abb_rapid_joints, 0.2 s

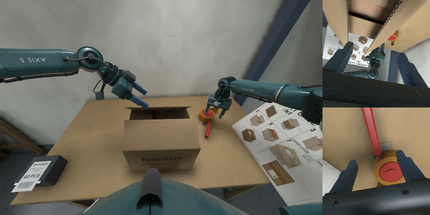R joints 89 46 -108 67 -83 73 -130, 558 -357 138, 0 0 -100, 50 86 0, 70. L joints 115 41 -111 103 -47 45 140, 468 38 345, 6 -68 -73, 100 9 0, 80. Torso joints 484. Base. Head -4 41. Camera 113 -6 600, 75 -5 -66, -7 -100 0
T_ROB_R: MoveAbsJ [89.2,45.6,-107.6,66.7,-83.4,73.0,-129.6], vmax, fine, tool0;
T_ROB_R: g_MoveTo 70.1;
T_ROB_L: MoveAbsJ [114.5,40.9,-111.3,102.6,-46.8,45.5,140.0], vmax, fine, tool0;
T_ROB_L: g_MoveTo 80.0;
Set_torso [484.2];
Set_base [0.0,0.0,0.0];
Set_head [-4.0,41.1];

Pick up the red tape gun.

T_ROB_R: MoveAbsJ [83.6,43.6,-107.8,63.4,-84.3,68.1,-130.4], vmax, fine, tool0;
T_ROB_L: MoveAbsJ [114.6,41.0,-111.3,102.7,-46.8,45.5,140.0], vmax, fine, tool0;
